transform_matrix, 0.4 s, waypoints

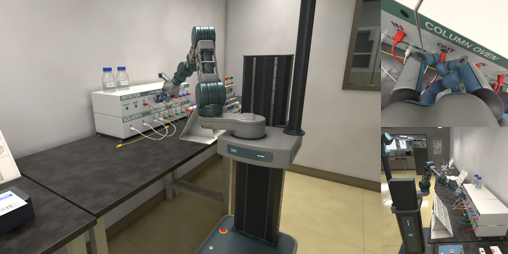R -109 -611 988, 1 -68 -73, -93 27 -26, 0, tips 0 -26 161, 3 0 151, 0 -13 138, 23 0 98. Base. Camera 1010 326 1250, -80 -52 -29, -54 84 -2
matrix: -0.371 -0.928 0.011 -0.109 -0.684 0.266 -0.679 -0.611 0.628 -0.260 -0.734 0.988; gripper: 0.000; thumb: 0.000 -0.026 0.161; index: 0.003 0.000 0.151; middle: 0.000 -0.013 0.138; ring: 0.023 0.000 0.098
base: 0.000 0.000 0.000

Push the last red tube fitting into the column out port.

matrix: -0.372 -0.928 0.006 -0.109 -0.681 0.269 -0.681 -0.615 0.631 -0.258 -0.732 0.988; thumb: 0.000 0.003 0.146; index: -0.011 0.000 0.141; middle: 0.000 -0.006 0.144
